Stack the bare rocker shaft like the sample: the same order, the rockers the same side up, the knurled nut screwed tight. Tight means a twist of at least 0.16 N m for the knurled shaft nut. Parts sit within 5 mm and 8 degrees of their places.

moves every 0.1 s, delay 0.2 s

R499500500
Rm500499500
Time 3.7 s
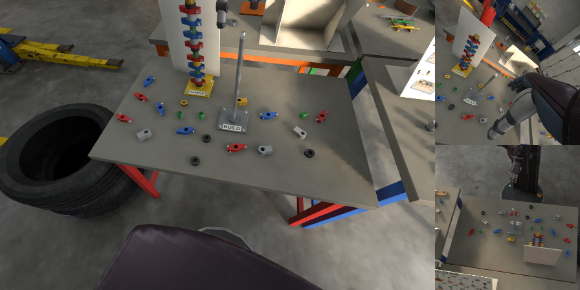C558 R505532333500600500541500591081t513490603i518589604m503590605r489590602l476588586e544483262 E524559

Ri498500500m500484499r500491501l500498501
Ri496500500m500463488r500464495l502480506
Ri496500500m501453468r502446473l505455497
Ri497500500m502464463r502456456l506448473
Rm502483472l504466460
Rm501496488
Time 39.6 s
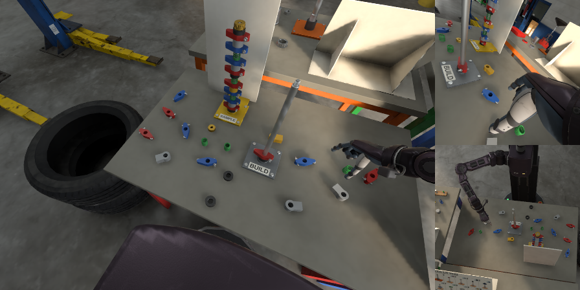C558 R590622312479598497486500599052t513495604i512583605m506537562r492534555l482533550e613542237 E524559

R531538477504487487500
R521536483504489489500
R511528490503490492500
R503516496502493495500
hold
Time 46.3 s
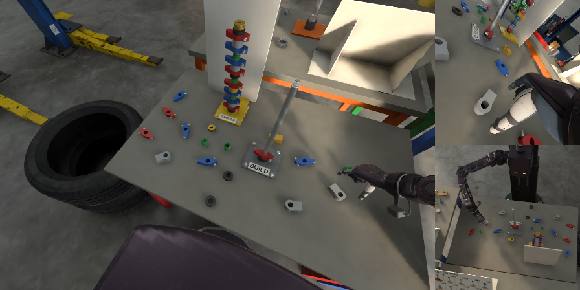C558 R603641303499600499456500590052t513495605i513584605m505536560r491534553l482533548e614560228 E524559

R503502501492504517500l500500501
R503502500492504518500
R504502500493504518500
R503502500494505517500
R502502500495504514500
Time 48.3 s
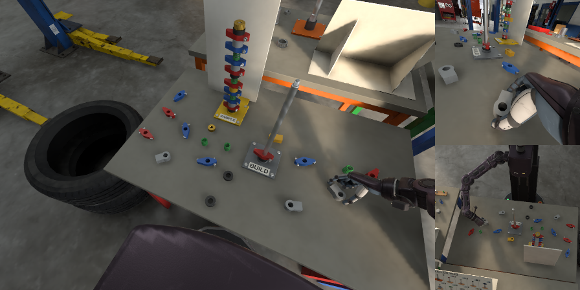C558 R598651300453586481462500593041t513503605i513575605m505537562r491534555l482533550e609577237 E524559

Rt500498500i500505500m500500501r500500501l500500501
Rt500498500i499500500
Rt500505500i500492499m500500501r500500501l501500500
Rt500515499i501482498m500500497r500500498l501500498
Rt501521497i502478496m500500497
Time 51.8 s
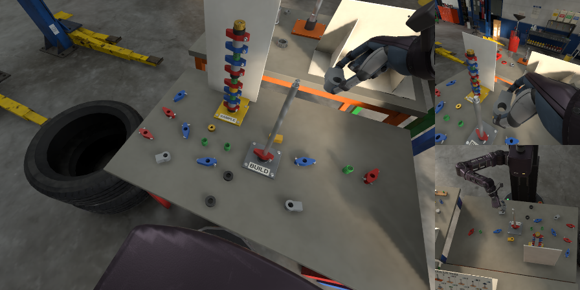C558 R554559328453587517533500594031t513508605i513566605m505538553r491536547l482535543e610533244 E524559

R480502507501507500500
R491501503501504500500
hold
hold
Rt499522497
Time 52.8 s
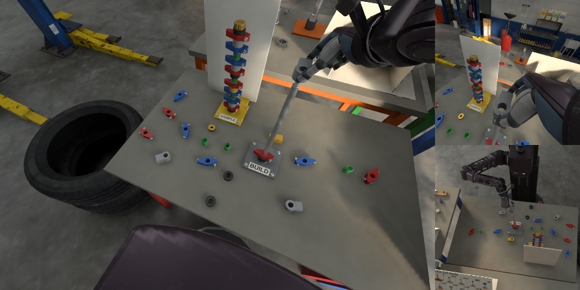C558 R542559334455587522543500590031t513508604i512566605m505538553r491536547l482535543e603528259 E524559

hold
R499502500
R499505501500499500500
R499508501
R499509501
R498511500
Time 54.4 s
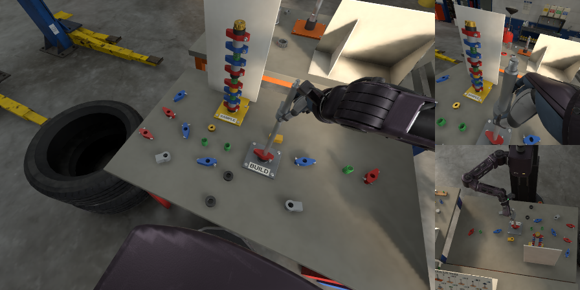C558 R542592334455587521542500591031t512508604i512566605m505538553r491536547l482535543e605547262 E524559

R499561500e494538501
R499561499e492538500
R499559499e491538499
R499549499
R499536499
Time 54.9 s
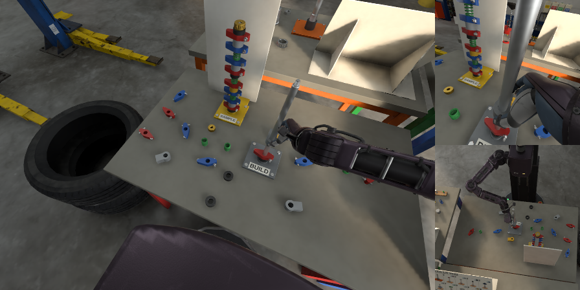C558 R542622334455587521542500591031t512508604i512566605m505538553r491536547l482535543e603566263 E524559

R499521499
R499510500
R499503500
hold
hold
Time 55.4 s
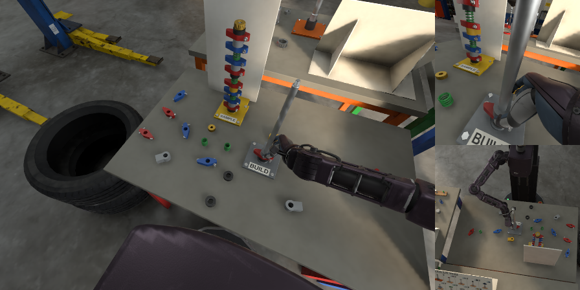C558 R542639334455587521542500591031t512508605i512566605m505538553r491536547l482535543e600577262 E524559

Rt501511499i502489499
R499499500t499500500i500500501
R499497500t500498500i500502500
R500495500t500496500i500504500
R502489499t500491499i500510499m500499502r500500501l500500501
R505483497t500492500i500510500m500499506r500497503l500498504
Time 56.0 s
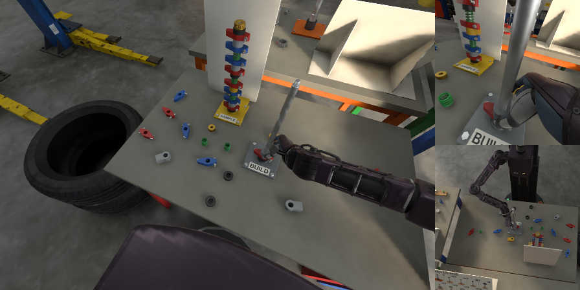C558 R542638334455587521543500590034t512506605i512568606m505538553r491536547l482535543e600577262 E524559

R512477493t500497500i500506500m500498506r500498505l500499503
R520475490500501500500i501501500m500499506r500499503l501498505e515477485
R523481489500504500500m500500504r500500502
R525490490500508500500m500501503r500501503l501499503
R532502489499512500500
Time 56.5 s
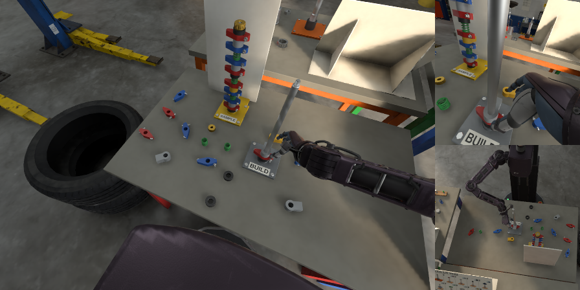C558 R548629331455587522544499590044t512500604i512577605m505536560r491534551l482533547e604571258 E524559

R541509487499516500500r500501503l500500501
R547514486500518500500r500500502l500500501e508504472
R548516486500518500500e506505474
R546518488500518499500e505505477
R542520489500518499500e503506482
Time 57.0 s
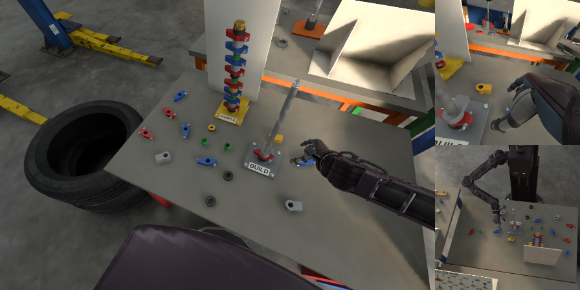C558 R567632326461587532563500577044t512501604i513577605m505537562r492534555l482532550e609570246 E524559

R530521492500515500500e499510490
R517520495500512500500e498510496
R505513498e497509500
hold
hold
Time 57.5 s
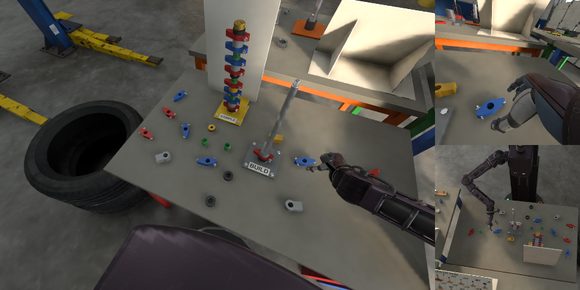C558 R583641322470587540580500559044t512501604i513577605m505537562r492534555l482532550e610573239 E524559

hold
hold
hold
R500499501
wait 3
R509505506
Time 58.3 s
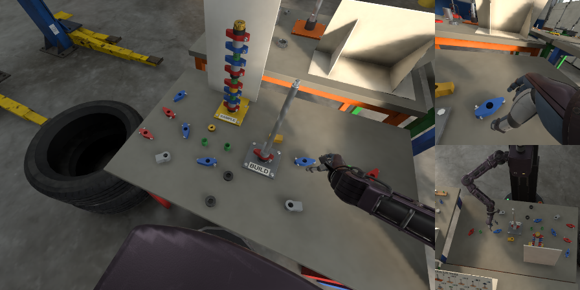C558 R583642322471587540581500559044t512501604i513577605m505537562r492534555l482532550e609574239 E524559

R520510513
R526513517
R525513515
R516515510
R507516505
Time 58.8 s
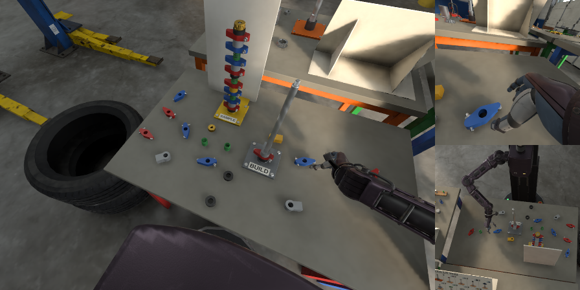C558 R589645326470587540581500559044t512501604i513577605m505537562r492534555l482532550e609575241 E524559

R502511509
R501505516e495502516
R500500522
R497499523
R493499522
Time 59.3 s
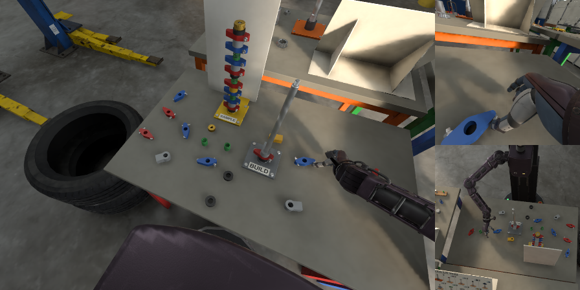C558 R594651332470587540581500559044t512501604i513577605m505537562r492534555l482532550e606578246 E524559

R490499520
R486499519
R484499517
R481499514
R479500511e491503513
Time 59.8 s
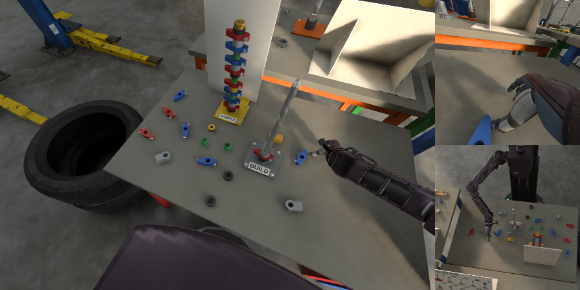C558 R591651342470587540581500559044t512501604i513577605m505537562r492534555l482532550e602579255 E524559

R477500507e492502511
R477499504e493503509
R476499500e495504505
R478498497
R485492497
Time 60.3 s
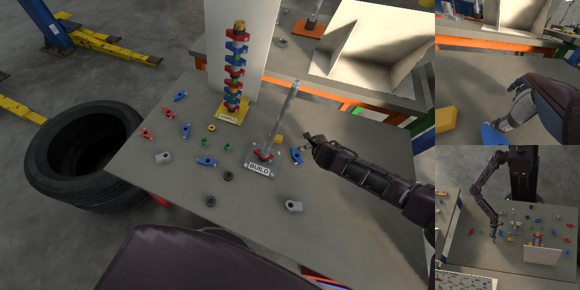C558 R581651347471587540581500559044t512501604i513577605m505537562r492534555l482532550e598581261 E524559

R495486495
R499483479
R498484460e520490470
R497485448e522490462
R497487451e518491464
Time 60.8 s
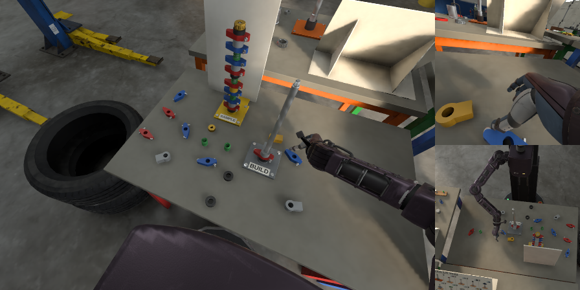C558 R576647344471587540581500559044t512501604i513577605m505537562r492534555l482532550e600580259 E524559

R497492468
hold
hold
R499500500
hold
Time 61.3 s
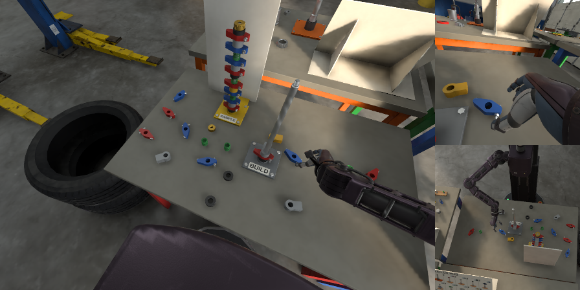C558 R575642326471587540581500559044t512501604i513577605m505537562r492534555l482532550e607577246 E524559

hold
R493506508500499500500t501512500i500488500
R488512516500497500500
R486518518500496500500t500511500i500489500
R489519514500496500500t500501500
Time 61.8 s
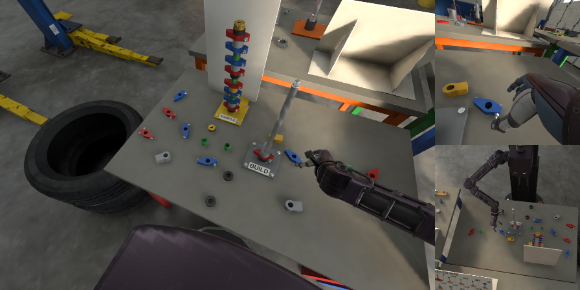C558 R574643327470587540581500559041t512503605i513575605m505537562r492534555l482532550e606577247 E524559

R493517508500497500500t500502500
R497513503i500499500
Rt500503500
R499502499t500504499i500494499
Rt500501500i500499500
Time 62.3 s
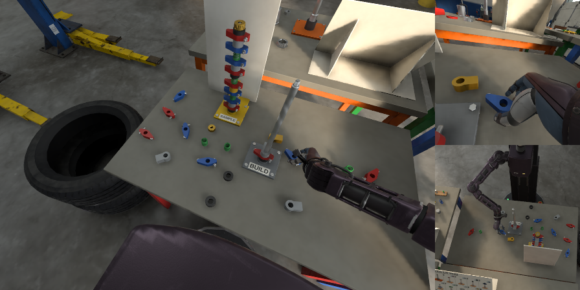C558 R570651332468587538577501564025t513513605i513564605m505537562r492534555l482532550e602583252 E524559

Ri500501500
Rt500499500
Rt500505500i500495500
Ri500495500
Ri500495500
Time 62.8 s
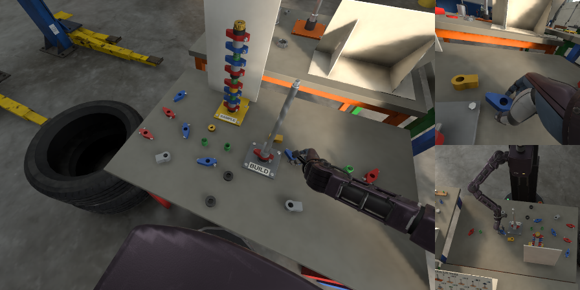C558 R570652332468587538577500564023t513515604i513563605m505537562r492534555l482532550e602583252 E524559

Rt500504500i500495500
Rt500504500i500495500
Rt499500500i500499500
Rt500508498i501492498m500500499r500500499l500500499
Rt501516496i502485495m500500497r500500497l501500498
Rt502521494i503480493
Rm500500497l501500498
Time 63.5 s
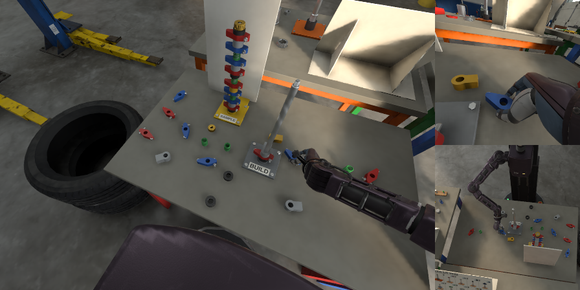C558 R570652332468587538577500563015t513520605i513557606m505537562r492534555l482532550e602583252 E524559

R499498500500499499500t502521494i503480493m500500497r500500498l501500498
R499494501r500500498e502494502
R499488501m500500497r500500498l500500498e504491501
R499481500e506488500
R498475500500499500500m500500498r500500498l500500498e508486497
R498470500500497500500m500500498r500500498l500501498e509482497
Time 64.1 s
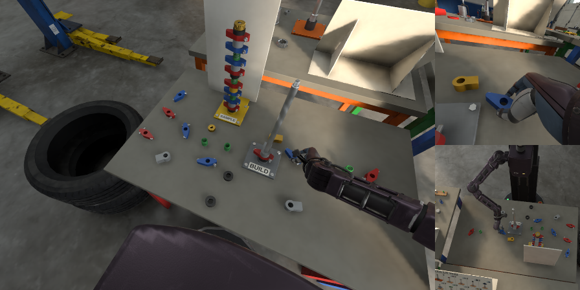C558 R570650332468587538577500564013t513521604i513556605m506537557r492534551l483532546e602582253 E524559

R497462500500494500500e511476495
R495452500500491500500e512469495
R493444501500489500500t502521493m500501499r500501499l500501499e513464493
R491441502500488500500e511461495
R491440502500488500500e509463494
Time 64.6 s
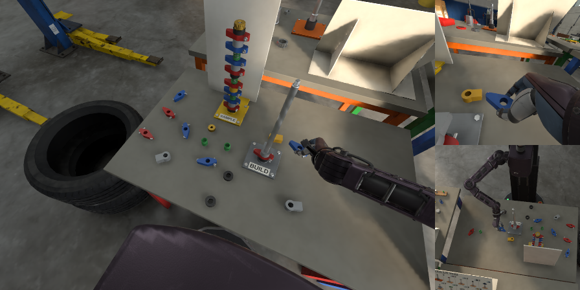C558 R569634332466587536572500569013t513521604i512556605m506537554r492534549l482533544e607572251 E524559

R492440502500490500500e507464494
R492440502500491500500i504479493r499501499l500501500e505463495
R493440502500491500500
R492440503500492501500
R492440503500493501500
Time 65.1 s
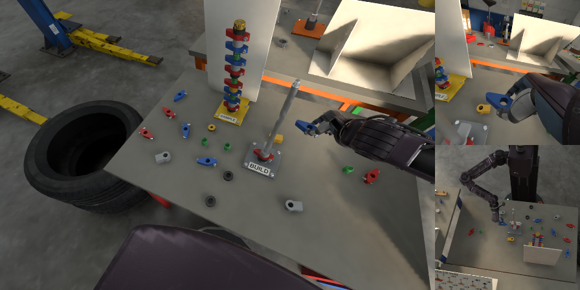C558 R565605333460587529559500581013t513522604i513556605m506538553r492535548l482534543e610554249 E524559

R491440502500494500500e498467497
R489441501500494500500e495467500
R485443501500494500500t504520494e493467502
R479444500500495500500e491471506
R470453497500496500500e489474510
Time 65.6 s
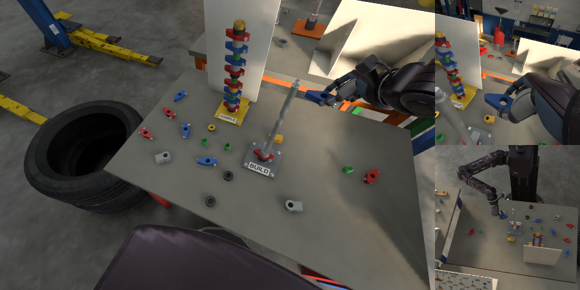C558 R562576334457587525549500587013t512522604i516556606m506538553r491536547l482535543e610537248 E524559

R457468494e486477517
R455486493500498500500
R463502494500497500500t504520493
R477508496500496500500
R490506498
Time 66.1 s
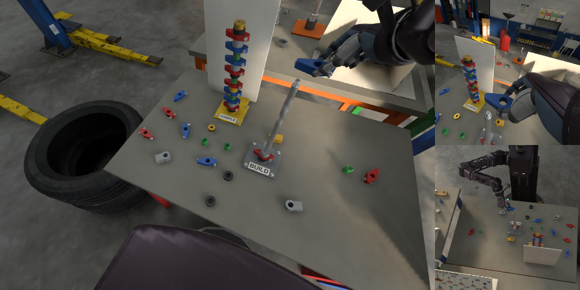C558 R546557332455587522544500590013t513522604i516556606m506538553r491536547l482535543e604525254 E524559

hold
hold
R499503499500505500500
R500507498500508500500t504520494
R500510498500507500500
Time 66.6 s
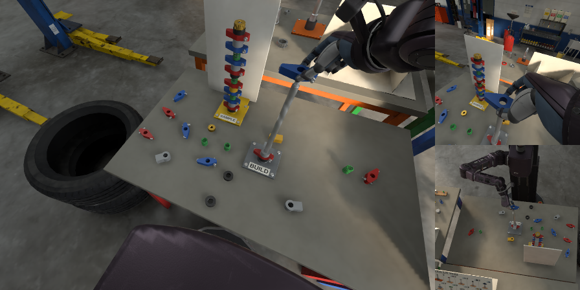C558 R541559331454587520541500591013t514522604i516556606m506538553r491536547l482535543e603525257 E524559

R499511498
R499511499
R499513500
R499520500
R499530499e502514504
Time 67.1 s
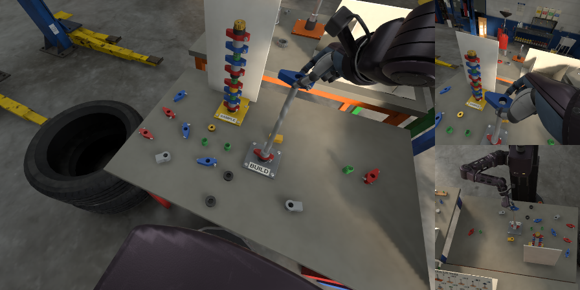C558 R541564331456587524548500588013t515521604i516556606m506538553r491536547l482535543e603527258 E524559

R498542500e503521506
R498551500e502528508
R498556500
R499558500
R498557500
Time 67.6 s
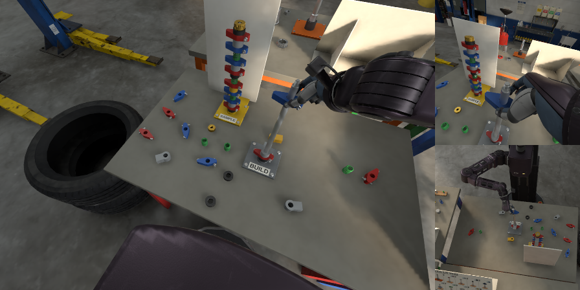C558 R541580331456587524548500588013t515521604i515556606m506538553r491536547l482535543e604535260 E524559

R498557499
R499556499e496537504
R499557500e495536503
R499557500e494535502
R499555499
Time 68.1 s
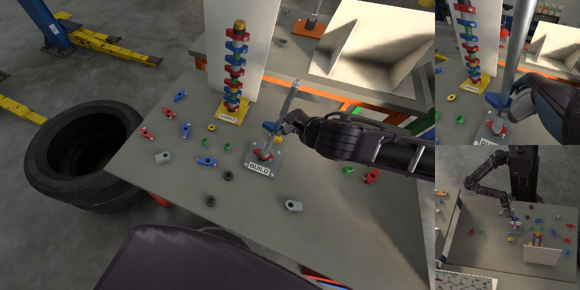C558 R541608331456587524548500588013t515521604i515556606m506538553r491536547l482535543e604555263 E524559

R499546499
R499535499
R499520500
R498510500
hold
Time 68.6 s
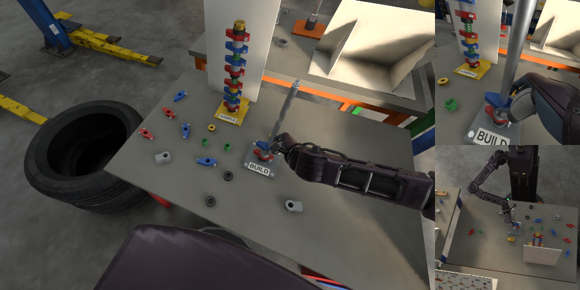C558 R541632331456587524548500588013t515521604i515556606m506538553r491536547l482535543e601571263 E524559

hold
hold
R499500500500498500500
R499500500500496500500
R499500500500495499500
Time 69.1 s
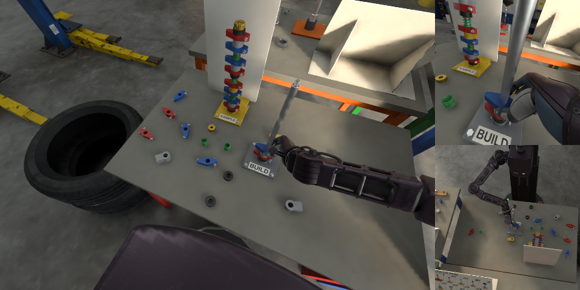C558 R541635331456587524548500588013t515521604i515556606m506538553r491536547l482535543e601573263 E524559

R499500500500495499500
hold
hold
hold
R499499500t501511497i500489497
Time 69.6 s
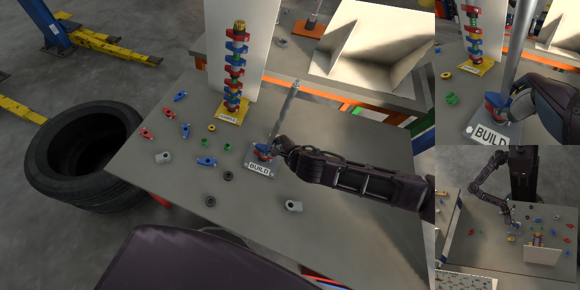C558 R541635331455587521542499591013t516521604i515556606m506538553r491536547l482535543e601572262 E524559

R499498500t499500500i500499500
R499497500t500498500i500502500
R499496500t500496500i501504500e501494502
R501490499t500490500i500510500m500499502r500500501l500500501
R505483497t499489500i499512500m500499505r501497503l500500503
R513477493t498493500i498508500m500498506r500498505l500499503
R519474489m500499506r500499503l501498505
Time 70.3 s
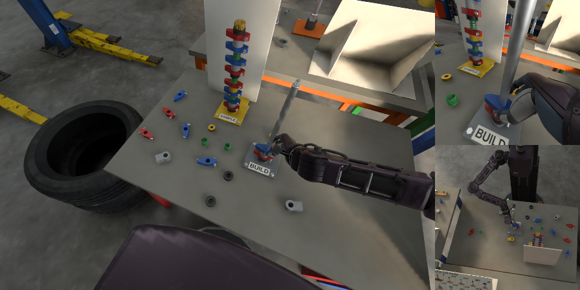C558 R542632331455587521542499591024t515514605i515564606m506537554r491536548l481535544e602569263 E524559

R516477482500499500500m500500504r500500502l501498503
R506482475t499500500i499500500m500501503r500500502l501499502
R486487468499498500500l500500501e506495487
R467489468r500500502l500500502e499503502
R451494481r500500502e487510526
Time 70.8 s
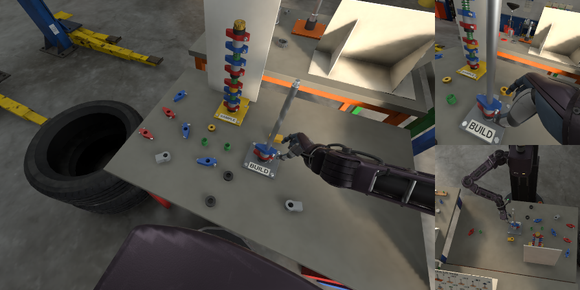C558 R548622323455587521541499591031t513509605i513569606m506536562r492533553l482533548e608562254 E524559

R444500500500498500500e475516544
R442506518500497500500r500500501e465517553
R446511528500496500500e462516549
R454516536500495500500e461513542
R464522540500494500500e465511533
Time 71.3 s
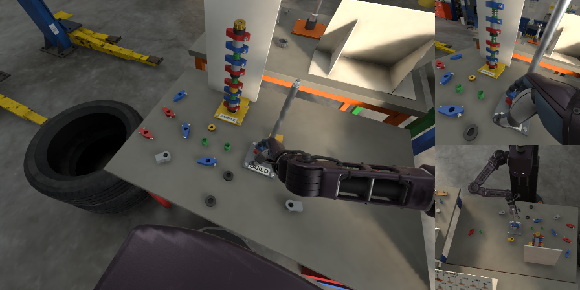C558 R524621320454587519538500593031t513509605i513569606m506537562r492533555l482533550e600567267 E524559

R482529543500494500500e475511520
R499535541500493500500e484512510
R510535530500493500500e492512502
R511529517501495500500e497511498
R508518507
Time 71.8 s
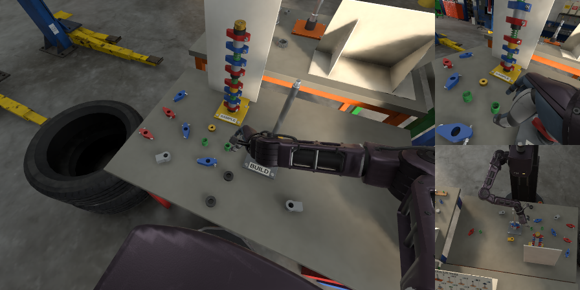C558 R513634339452587513528501596031t513509605i513569606m506537562r492533555l482533550e585572281 E524559

R503507502501499500500
R501501500
R500500500500500500500
hold
R494503501t500505500i500497500
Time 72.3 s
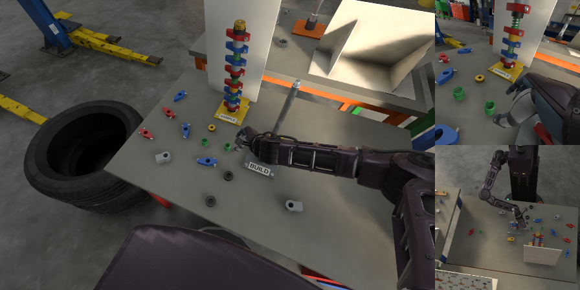C558 R516641342452587512524500597031t513509605i513569606m506537562r492533555l482533550e584576281 E524559

R485509503
R480515504
R482519504t500504500i500494500
R488519502t500501499i500497499
R494515501t500509499i500490498m500500499r500501499l500500499
R497509500t500502500i500495499m499500500r500500501
